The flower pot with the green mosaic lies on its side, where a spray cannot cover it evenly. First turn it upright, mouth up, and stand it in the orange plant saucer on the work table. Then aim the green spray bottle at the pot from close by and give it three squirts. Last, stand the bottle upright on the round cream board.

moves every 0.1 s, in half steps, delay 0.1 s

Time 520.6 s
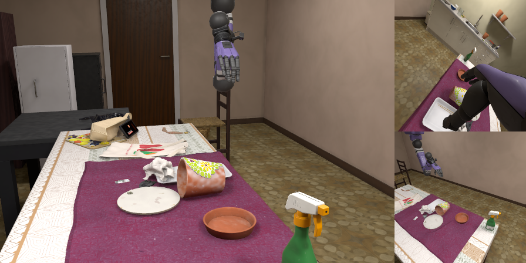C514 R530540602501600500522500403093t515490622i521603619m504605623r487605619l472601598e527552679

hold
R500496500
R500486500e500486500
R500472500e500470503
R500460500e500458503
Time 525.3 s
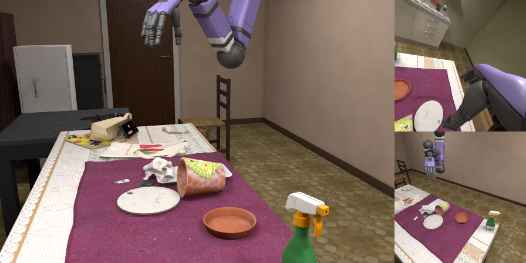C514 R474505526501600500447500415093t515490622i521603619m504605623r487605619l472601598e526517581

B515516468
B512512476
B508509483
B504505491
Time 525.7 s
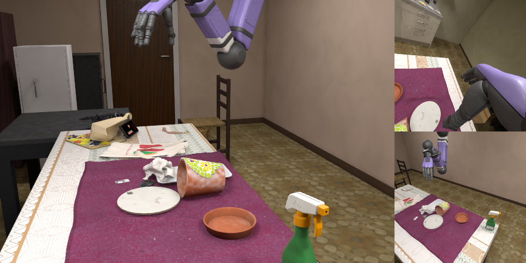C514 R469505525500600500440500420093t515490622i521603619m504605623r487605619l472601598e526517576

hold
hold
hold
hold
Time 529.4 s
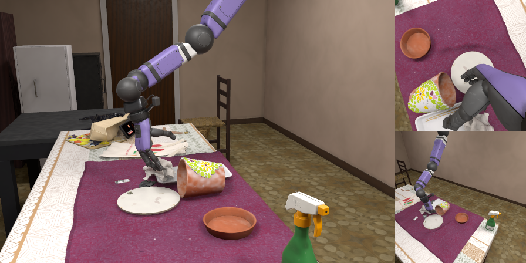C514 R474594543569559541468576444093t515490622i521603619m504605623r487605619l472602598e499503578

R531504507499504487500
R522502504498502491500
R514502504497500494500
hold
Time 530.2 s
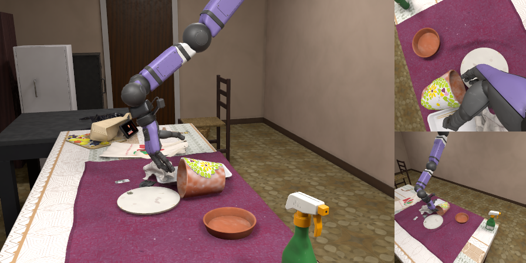C514 R480594544574555539472578444093t515490622i521603619m504605623r487605619l472602598e497502578

R506504503501500499500t500509500i500492502m500491500r500491500l500494503
R513510505503500497500t500512500i500490503m500488500r500488500l500492504
R520516507503500497500t500511500m500488500r500489500l500492504
R522518510504500496500t500511500i500492502m500488500r500490500l501494503
R525518513504500496500t500512500i500490501m500488500r500489500l501494503
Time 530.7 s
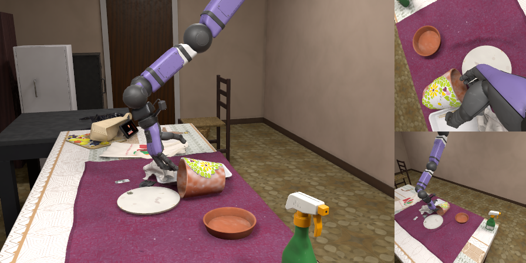C514 R483596545575553540474579445076t515502622i521594622m504593623r488593620l472594602e499504578

R528518515504500496500t500510500i500489501m500488500r500489500l501491503
R528518515504498496500t500507500i500489500m500495500r500490500l500490503
R526516514503498494500t500505500i500495500m500495500r500496500l500496501
R521514511503498494500t500505500i500496500r500497500l500497501
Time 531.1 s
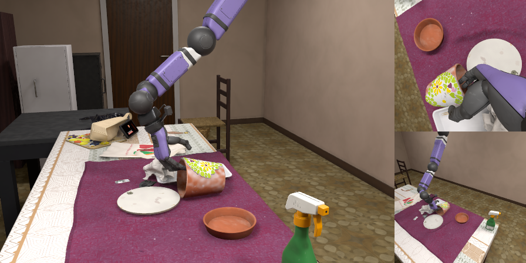C514 R488600548576549543477582448053t515513622i521581623m504581623r488580620l472583606e502506579

R518512511503498497500t500503499i500495500m500495499r500496500l500495501
R513508505501498499500t500497500i500496500m500497500l500501500
R510506505501500499500t500501500i500497500m500497500l500497501
R506502503501500499500t500502500l500497501
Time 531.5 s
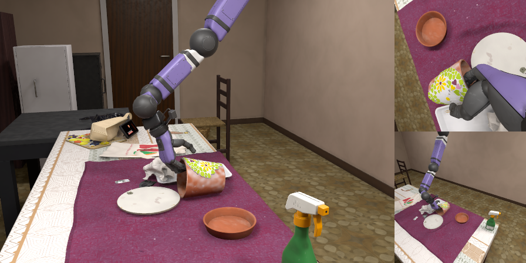C514 R492602550577546544479583449046t515515622i521576623m504576623r488576620l472581606e503507579

Rt500504500i500499500l500496501
R500500500i500499500m500499500
Rt501515497i500491499m500495499r500493500l500493501
Rt500503500i500497500m500497500r500495500l500497500
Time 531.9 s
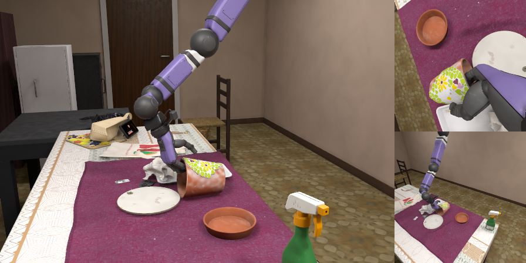C514 R492602550577546544480584449041t515519622i521575623m504575623r488576620l472578607e503507579

Rt500504500i500496500m500495500r500494500l500494500
Rt499501501i500498500m500496500r500493500
Ri500497500m500496500l500496500
Rt500503500i500497500m500496500r500493499l500493500
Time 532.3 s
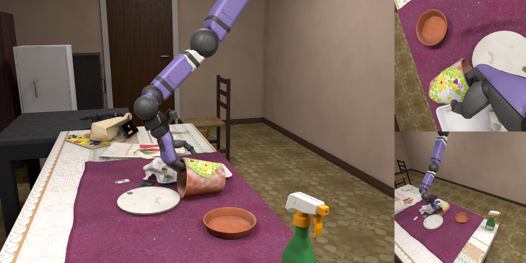C514 R492602550577546544480584449028t515525622i521569623m504569623r488567620l472571608e503507579

Rt500504500i500497500m500496500r500493499
Rt500504500i500497500m500496500r500494500l500494500
Rt500504500i500497500m500496500r500495500l501500500
Rt500504500i500502500m500496500r500501500
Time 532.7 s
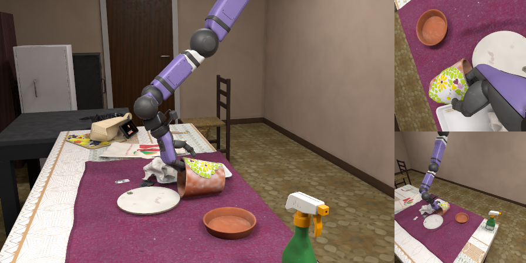C514 R492602550577546544480584449020t515530622i521566623m504564623r487561620l472565608e503507579

Rt500504500m500496500
Rt500504500m500496500
Rt500504500m500496500
Rt500504500i500501500m500496500
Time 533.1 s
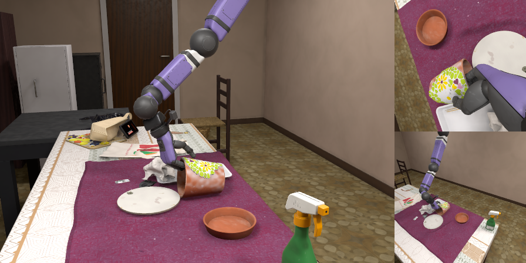C514 R492602550577546544480584449014t515534622i521568623m504560623r487562620l473566608e503507579

Rt500504500i500502500m500501500
Rt500504500m500501500
Rt501507497i500497499m500496498r500498499
Rt503522489i499487498m500491497r500496499l500499500
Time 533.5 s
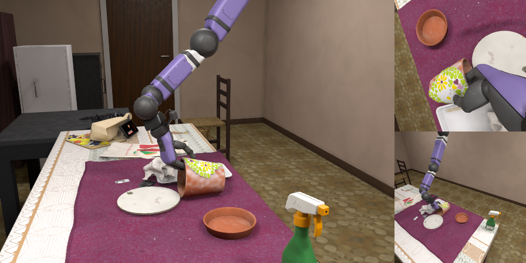C514 R492602550577546544480584449012t515537622i521570623m504560623r487563620l473567608e503507579

Rt505535478i499479494m501487494r501494498l500498500
Rt505536476i499481494m501486493r501493498
Rt504530482i500491497m501487494l500498500
Rt503525486i501495499m500489495r500495498
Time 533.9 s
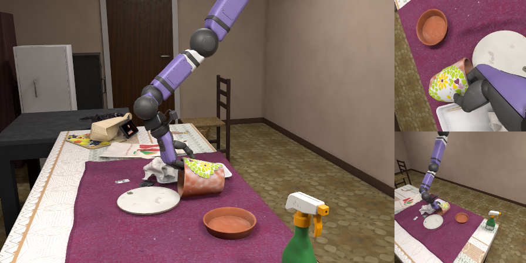C514 R492602550577545545480584449004t516540621i520560621m505559623r488561619l473565608e503507579

Rt503529483i501492498m500487495r500494498l500498500
Rt504532480i500489497m500486494l500498500
Rt504535477i500486496m501485493r501493498l500497500
Rl500497500
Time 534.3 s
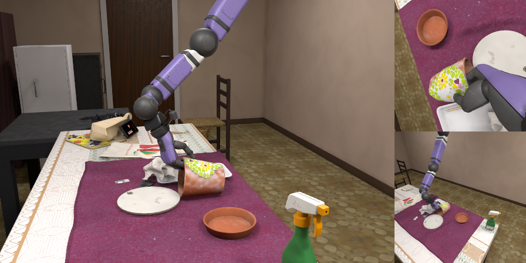C514 R492602550577545544480584449004t516540621i520561621m504558623r488561619l473564608e503507579

Rl500496500
Rt504536476l500496500
Rl500495499
R497502497l500497500
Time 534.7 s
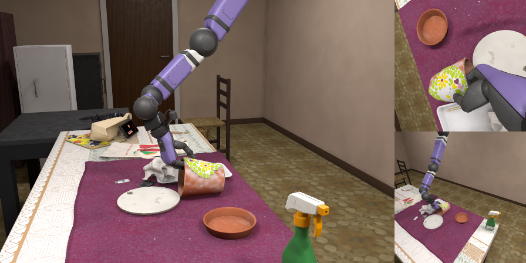C514 R493602550577545545480584449004t517540621i521560621m506558623r488561619l473563608e503507579

hold
hold
hold
R500494500
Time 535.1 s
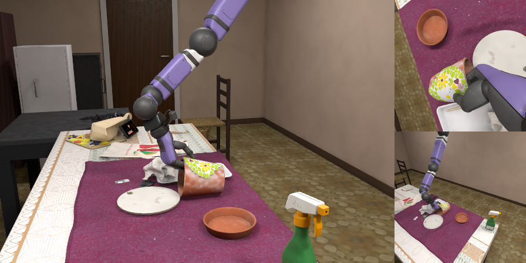C514 R492602550577545545481584449004t517540621i521560621m506558623r488560619l474562608e502506579

R503488500
R503478500498498504500
R499466493495496507500t502535477m498485492r500494498
R487454471490494507500
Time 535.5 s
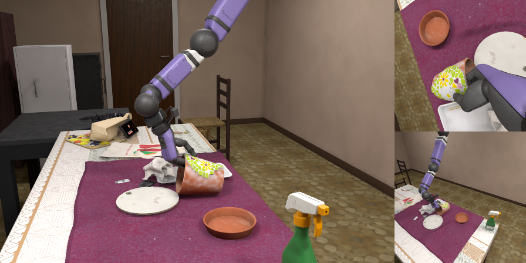C514 R493598550576547545479583448004t518541621i521562622m505558623r488558618l474560608e504507580

R476448446486494505500i499485495r500497499l499499500
R467444425483494508500i500483494m503488494r500500501
R469452418478494512500
R477464415474492516500t500533478i500482494
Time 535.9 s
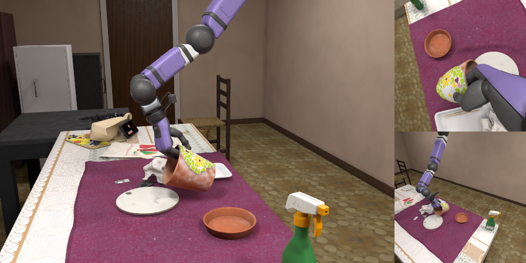C514 R487588536570558542476574437003t519541621i521563622m505557622r488557619l473559608e500503575

R484474414471492518500i500483494m500486493r500498499
R494482422471494521500
R503486432472494523500
R513490443472494526500
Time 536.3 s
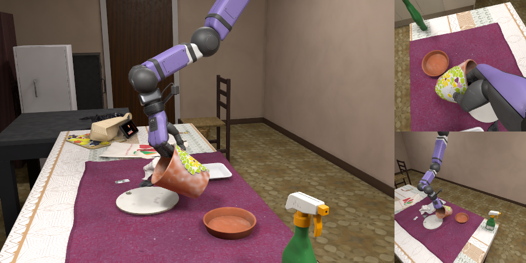C514 R485585520558575532470556423003t518541621i520563622m502556622r488556618l473559608e507508573

R518492446470496527500
R526494452472496528500t499533478m503487494r500499500
R532494458473496527500
R539496462473496527500
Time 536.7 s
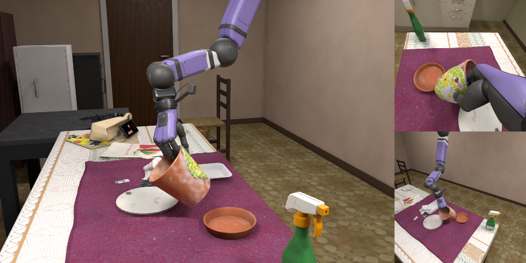C514 R490584509540590518465534413003t518541621i521563622m503557622r488557619l473559608e524517579

R543498467473498530500t498533478m502486493r500498499
R550500471476498533500
R554500476479498533500
R556502481481498533500
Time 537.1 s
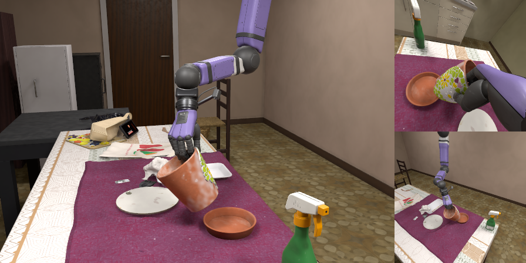C514 R499585502520598504462512408003t517541621i521562622m502557622r487558619l473560608e545523589

R557504489481498533500
R558506493484498533500t498533479
R558510496486500535500
R560512497488500538500
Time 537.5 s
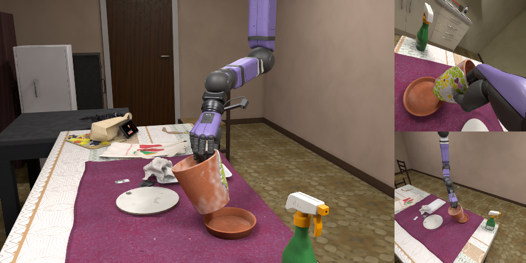C514 R510586500497600494463493408004t516541621i521562622m501557622r487558619l473560608e557523602

R561516502488500538500
R558518504490500536500
R552520507493500534500
R546520506494498527500t497533479i500485495m504485492
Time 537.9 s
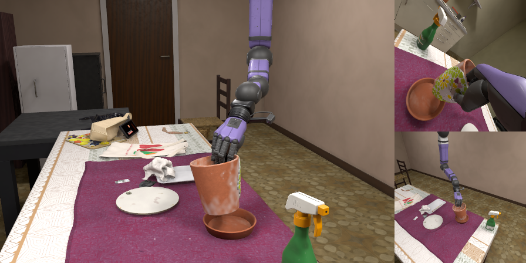C514 R520590501472595489466479408004t516540621i521562622m501557622r487559619l473561608e554523610

R538518506495498524500
R527514506495500518500
R520506504496500514500i499487496m496488494l499498500
R510500499
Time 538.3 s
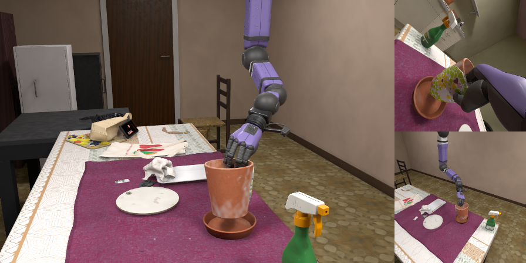C514 R526593503459590486471473408004t517540621i522560621m508557623r487559619l474561608e551523609

R506498500497500503500
R500498500m500486493
hold
R499498499499500501500
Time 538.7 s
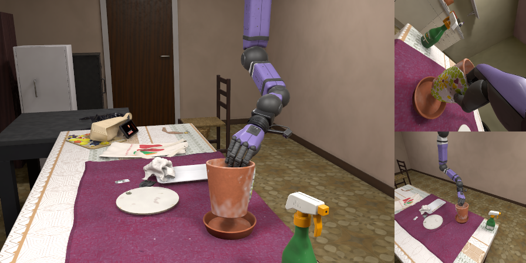C514 R526593503458590486471472408004t516540621i520561622m505558623r487559619l473562608e551523609

R500502500503500500500
R501508501507500499500
R501514501513500499500
R500518503514500501500
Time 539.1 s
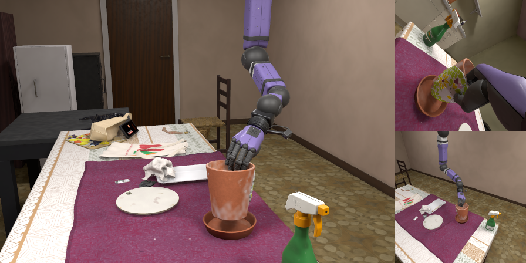C514 R526596503459591491471478407004t516540621i520561622m506558623r487559619l473562608e551523607

R500520503513500499500
R500522503510500499500
R500522503
R501520501
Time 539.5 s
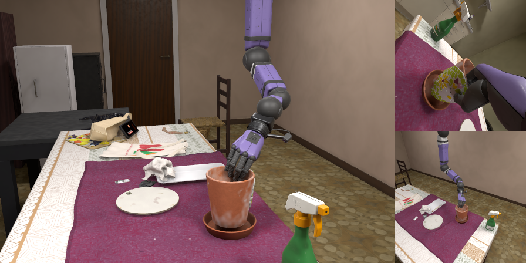C514 R526601504460592499470486406004t516540621i520561622m506558623r487559619l473562608e552523604

R500514500500500500500
R500508497
hold
Rt497533480l501497499
